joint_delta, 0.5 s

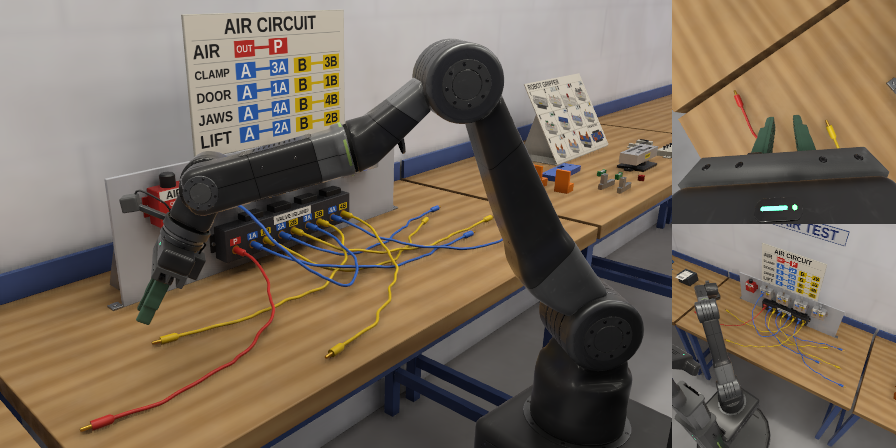R joints -56 38 65 6 47 -11, 478 532 116, 21 44 -87, 90 -43 0, 26. Torso joints 353. Base. Camera -362 846 555, 73 -59 -34, -64 -77 -1

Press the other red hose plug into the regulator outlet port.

R440582432593506323500 B500500500
